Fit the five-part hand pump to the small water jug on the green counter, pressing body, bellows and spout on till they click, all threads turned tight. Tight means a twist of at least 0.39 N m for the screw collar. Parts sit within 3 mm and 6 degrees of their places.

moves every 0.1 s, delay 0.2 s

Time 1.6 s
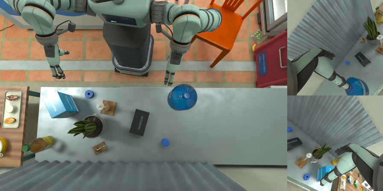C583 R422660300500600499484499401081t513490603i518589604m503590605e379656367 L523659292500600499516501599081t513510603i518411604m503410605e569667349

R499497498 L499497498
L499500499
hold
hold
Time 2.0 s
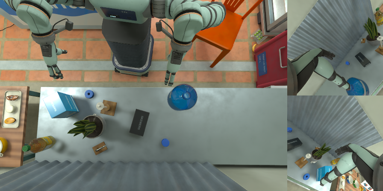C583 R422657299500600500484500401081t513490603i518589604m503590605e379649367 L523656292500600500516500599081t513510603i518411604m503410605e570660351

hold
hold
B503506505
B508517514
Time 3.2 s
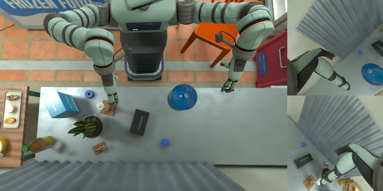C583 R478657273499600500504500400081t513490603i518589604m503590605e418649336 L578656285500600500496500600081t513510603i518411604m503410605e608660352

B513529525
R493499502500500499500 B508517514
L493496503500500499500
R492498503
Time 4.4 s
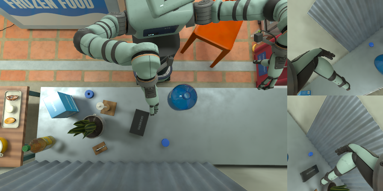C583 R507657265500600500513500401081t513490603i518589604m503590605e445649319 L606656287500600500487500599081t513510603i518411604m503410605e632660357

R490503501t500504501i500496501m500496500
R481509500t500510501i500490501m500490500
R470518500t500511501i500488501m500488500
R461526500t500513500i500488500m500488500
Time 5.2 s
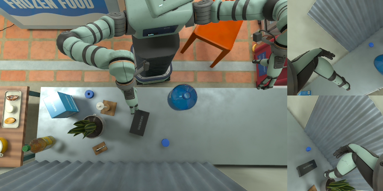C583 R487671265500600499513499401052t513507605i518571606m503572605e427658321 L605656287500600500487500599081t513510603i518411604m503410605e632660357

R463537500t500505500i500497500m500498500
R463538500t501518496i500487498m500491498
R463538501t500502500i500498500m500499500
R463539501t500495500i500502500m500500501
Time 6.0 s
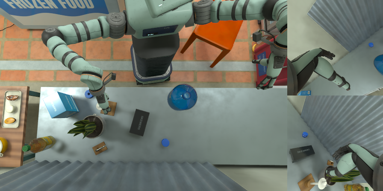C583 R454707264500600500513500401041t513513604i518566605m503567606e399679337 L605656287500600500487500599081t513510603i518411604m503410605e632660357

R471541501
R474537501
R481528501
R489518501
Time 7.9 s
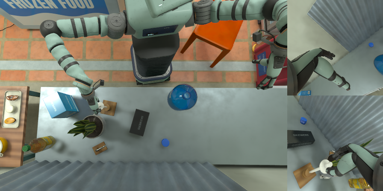C583 R435737264500600500513500401033t513516604i518562605m504562605e392686350 L605656287500600500487500599081t513510603i518411604m503410605e632660357

R501510502i500495500m500495500
R500505502t500504500i500495500m500495500
Rt500504500i500495500m500495500
Rt500504500i500495500m500494500
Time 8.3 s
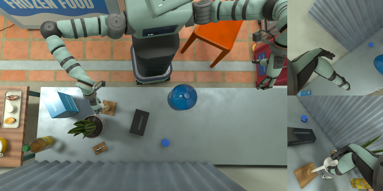C583 R436743264500600500513500401024t513520604i518557605m504557605e392687349 L605656287500600500487500599081t513510603i518411604m503410605e632660357

Rt500504500i500494500m500494500
Rt500504500i500494500m500494500
Rt500504500i500494500m500494500
Rt499500500i500494500m500498500
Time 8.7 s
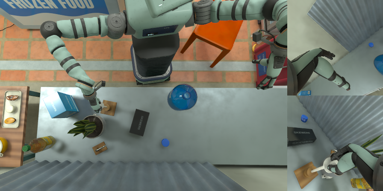C583 R436743264500600500513500401013t513525604i518550606m504550606e392687349 L605656287500600500487500599081t513510603i518411604m503410605e632660357

Rt499501500i500495500m500498499
Rt500506498i500497498m500497498
Rt501511497i500496497m500496498
Ri500498498m500497499
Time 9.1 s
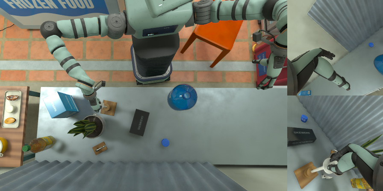C583 R436743264500600500513500401009t513524605i518545606m503547606e392687349 L605656287500600500487500599081t513510603i518411604m503410605e632660357

Rt501509498
R501496501t500508498i499497499
R501488501i499496498m500496498
R500478501
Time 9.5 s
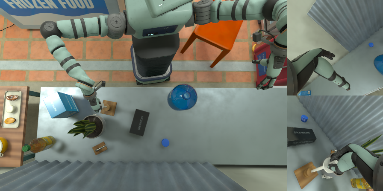C583 R436743264500600500513500401007t514527604i518546605m503547606e392687349 L605656287500600500487500599081t513510603i518411604m503410605e632660357

R500469501
R500463501
R500460501
R502460501m501496498
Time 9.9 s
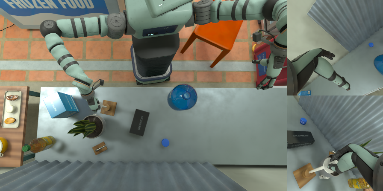C583 R436732264500600500513500401007t514527604i518546605m503547606e392686350 L605656287500600500487500599081t513510603i518411604m503410605e632660357

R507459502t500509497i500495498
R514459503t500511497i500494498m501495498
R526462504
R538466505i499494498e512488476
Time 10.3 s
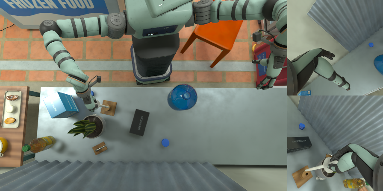C583 R437715265500600500513500401007t514527604i518546605m503547606e393684349 L604656287500600500487500599081t513510603i518411604m503410605e632660357

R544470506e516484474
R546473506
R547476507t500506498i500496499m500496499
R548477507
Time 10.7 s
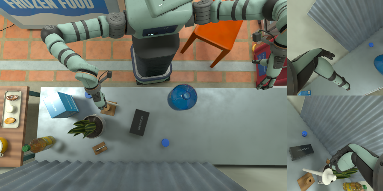C583 R454701266500600500513500401000t513533603i517542604m504544604e397679339 L605656287500600500487500599081t513510603i518411604m503410605e632660357

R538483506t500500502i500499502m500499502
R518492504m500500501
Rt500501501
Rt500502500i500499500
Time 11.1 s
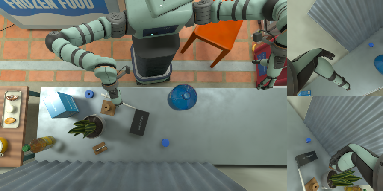C583 R472693268499600500513500401000t513533604i518543605m504542605e407672328 L605656287500600500487500599081t513510603i518411604m503410605e632660357

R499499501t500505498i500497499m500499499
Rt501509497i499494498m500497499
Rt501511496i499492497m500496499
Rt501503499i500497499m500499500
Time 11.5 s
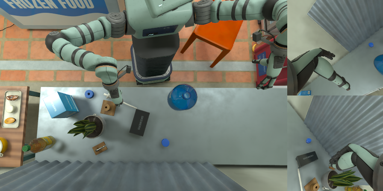C583 R472693269500600500513500401000t513534605i518543606m504542605e408672328 L605655287500600500487500599081t513510603i518411604m503410605e632660357

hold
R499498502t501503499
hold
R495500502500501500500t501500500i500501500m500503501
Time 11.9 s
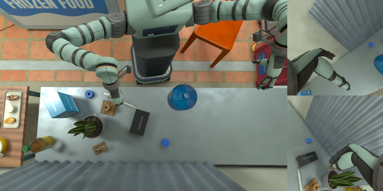C583 R472693268500600500513500401000t513534604i518542605m504541605e408672328 L605656287500600500487500599081t513510603i518411604m503410605e632660357

R486502502500502500500t500486502i500516502m500515502
R476509502500504500500t500470501i502531501m500530502
R468521504500506500500t500466500i499533500m500531500
R463529506500507500500i499524498
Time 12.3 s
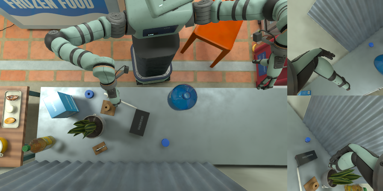C583 R470694269500600500512500401001t513532605i518546606m503545606e406673330 L605656287500600500487500599081t513510603i518411604m503410605e632660357

R463534506500507500500m500514498
R466538507500508500500
R469540508500508501500
R472541508500507501500
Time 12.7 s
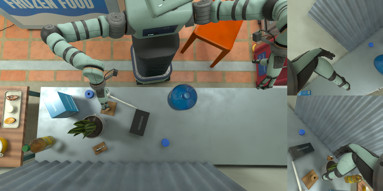C583 R452709271500600500500500400067t513499605i518580606m503578606e397680340 L604655287500600500487500599081t513510603i518411604m503410605e632660357

R474543508500507500500
R477545510500508500500
R480546511500508500500
R483546511500507500500
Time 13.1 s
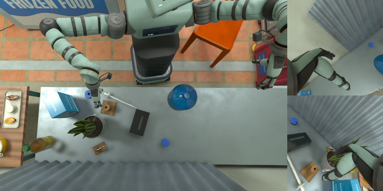C583 R440728274500600500488500401070t513498605i518580605m503580605e392685352 L605656287500600500487500599081t513510603i518411604m503410605e632660357

R486547511500507500500
R489548511500508500500
R491549512500508500500
R494549513500508500500
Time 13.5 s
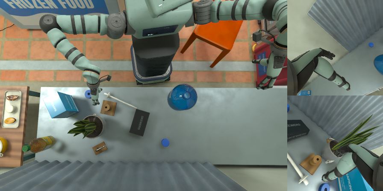C583 R433750279500600500477500403070t513498605i518580605m503580605e390687357 L605656287500600500487500599081t513510603i518411604m503410605e632660357

R497549513500508501500
R499547513500507501500
R501545512500507500500
R502537510500506500500e505512472
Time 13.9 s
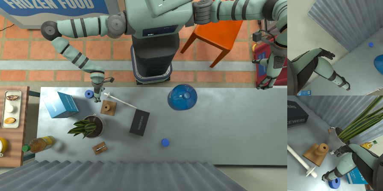C583 R430770283500600500466500406070t513498605i518580605m503581605e391689350 L605656287500600500487500599081t513510603i518411604m503410605e632660357

R502525508499504500500
R501513505
R500505503
hold
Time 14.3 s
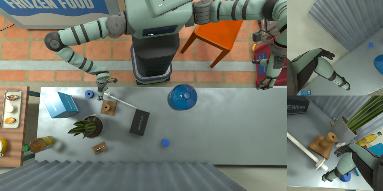C583 R431788288500600500458500409070t513498605i518580605m503581605e392695340 L605656287500600500487500599081t513510603i518411604m503410605e632660357

hold
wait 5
Ri500501500m500499500
Rt500498500i499503500m500488498
Rt500495499i497506499m500467485
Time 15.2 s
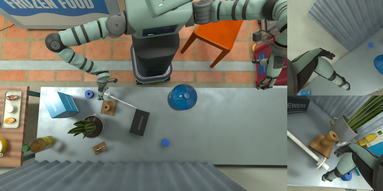C583 R431789288500600500458500409070t513498605i518580605m503580605e392696339 L605656287500600500487500599081t513510603i518411604m503410605e632660357

Rt500493499i496507499m501461469
Rt500494499i496505499m502472464
Rt500496499m501488475
hold
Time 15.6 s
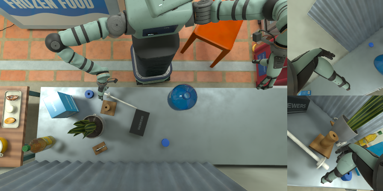C583 R431789288500600500458500409061t513492604i515588604m504543583e392696339 L605656287500600500487500599081t513510603i518411604m503410605e632660357

Rm500498494
Rm501499496
R500500501t500509501i500495501
R500503501m500500499
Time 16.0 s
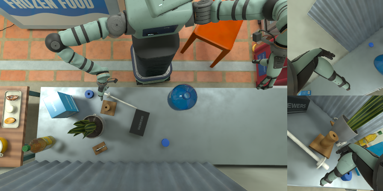C583 R431789288500600500458500409060t513489603i513588604m505536564e392696339 L605656287500600500487500599081t513510603i518411604m503410605e632660357

R500505501t500508501i500495501
R500506501t500506500i500498499
R500506501t500505500i500501499
R500506501t500505500i500502499
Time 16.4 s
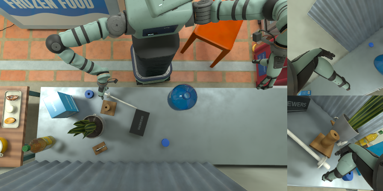C583 R431791288500600500458500409047t513498604i513579607m505536563e393697338 L605656287500600500487500599081t513510603i518411604m503410605e632660357

R500506501t500506500i500503498
R500506501t500505500i500503498
R500506501t500504500i500507498
R500506501t500504500i500508498
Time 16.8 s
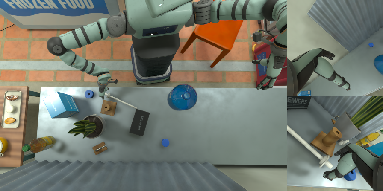C583 R431794288500600500458500409040t513504604i513577607m505536562e393699336 L605656287500600500487500599081t513510603i518411604m503410605e632660357

R500506501t500504500
R500505501
R500503500t500504500
R500501500
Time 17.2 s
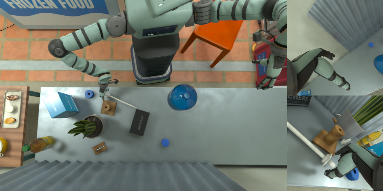C583 R431798288500600500458500409037t513510604i513582606m505536562e394701334 L605656287500600500487500599081t513510603i518411604m503410605e632660357

Rt500503500
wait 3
Rt500501500
hold
Rt500497500i500501500
Rt500501500i500497501m500500499
Rt500499500i500499500m500501500
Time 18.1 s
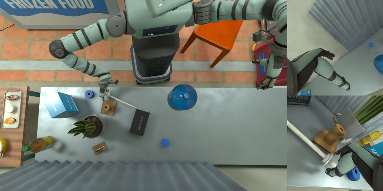C583 R431799288500600500458500409034t513514604i513584606m505536562e394701333 L605656287500600500487500599081t513510603i518411604m503410605e632660357

Rt500502500i500497500
Ri500499499
Ri500501499
Rt500501500i500503498
Rt500502500i500503498
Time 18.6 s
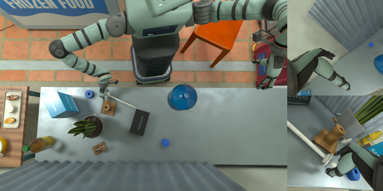C583 R431799288500600500458500409031t513514604i513578607m505537562e394701333 L605656287500600500487500599081t513510603i518411604m503410605e632660357

Rt500502500i500508498m500499500
Rt500503500
Rt500503500
hold
Rt500503500
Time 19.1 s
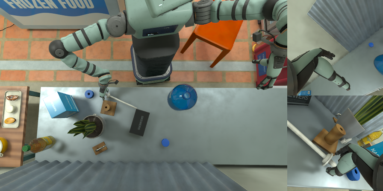C583 R431799288500600500458500409030t513517604i513582606m505536563e394701333 L605656287500600500487500599081t513510603i518411604m503410605e632660357

hold
Rt500502500
Rt500502500
hold
Rt500502500
hold
Rt500502500
hold
Rt500502500
hold
Rt500502500
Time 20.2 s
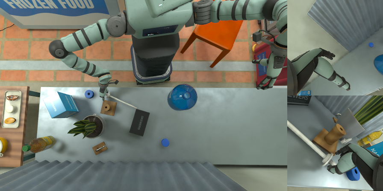C583 R431799288500600500458500409024t513523604i513584606m505536562e394701333 L605656287500600500487500599081t513510603i518411604m503410605e632660357

Rt500498500i500501500
Rt500502499i500496501m500500499
Rt499500500i499498500m500501500
Ri499493499
Ri500492499
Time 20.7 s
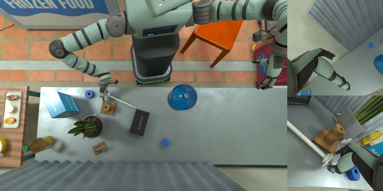C583 R431799288500600500458500409023t513524604i513583606m505536562e394701333 L605656287500600500487500599081t513510603i518411604m503410605e632660357

Ri500491499
Ri500489500
Ri500487500
Ri500488500
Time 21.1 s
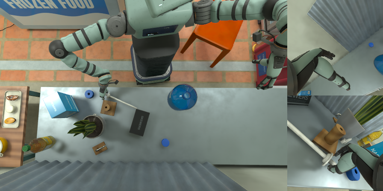C583 R431799288500600500458500409018t513524604i513573605m505537562e394701333 L605656287500600500487500599081t513510603i518411604m503410605e632660357

Ri500488500
Rt500503499i500497499
Rt500499500i500499500
Ri500499500
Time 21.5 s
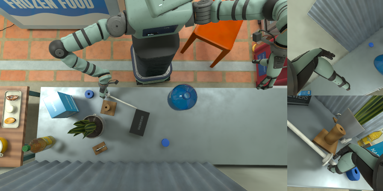C583 R431799288500600500458500409011t513524604i513559605m505537562e394701333 L605656287500600500487500599081t513510603i518411604m503410605e632660357

Rt501502499i501494499m500499499
Rt500499500i500499500m500499500
Rt500499500
Rt500503499i500497499m500500499
Rt501509498i501491498m500500497
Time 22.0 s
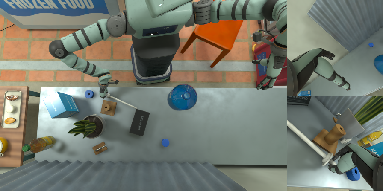C583 R431799288500600500458500409009t513525604i513556605m505536562e394701333 L605656287500600500487500599081t513510603i518411604m503410605e632660357

Rt501511497i501490497
Rm500500497
Ri501492498m500500497
hold
Rm500500497
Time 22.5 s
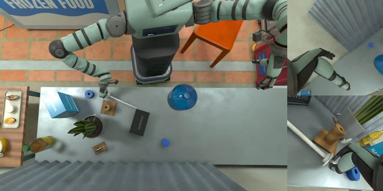C583 R431799288500600500458500409002t513529603i513551604m505536559e394701333 L605656287500600500487500599081t513510603i518411604m503410605e632660357

Rt500506499i501494499
Rt500504499i501496499m500500497
Rt500502500i500498500m500501498
Rt500501500i500499500m500501499
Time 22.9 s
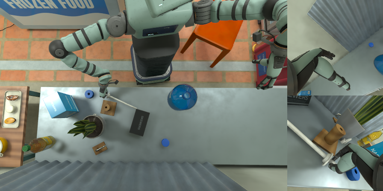C583 R431799288500600500458500409002t513529603i513551604m505536556e394701333 L605656287500600500487500599081t513510603i518411604m503410605e632660357

Rt500500501i500500499m500500501
Ri500500499m500500503
Rm500500504
Rt500503499i500498500m500500502
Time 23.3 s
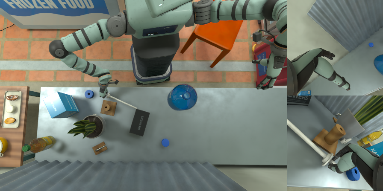C583 R431799288500600500458500409004t513528604i513552605m505537554e394701333 L605656287500600500487500599081t513510603i518411604m503410605e632660357

Ri500497500
Rt500504499i500496500m500500499
Ri501495499
hold
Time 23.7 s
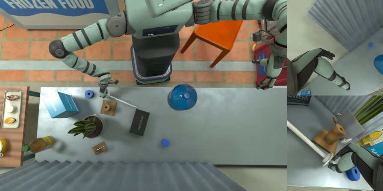C583 R431799288500600500458500409003t513529604i513553605m505537557e394701333 L605656287500600500487500599081t513510603i518411604m503410605e632660357

Rt501504499i501495499
hold
hold
R502490501
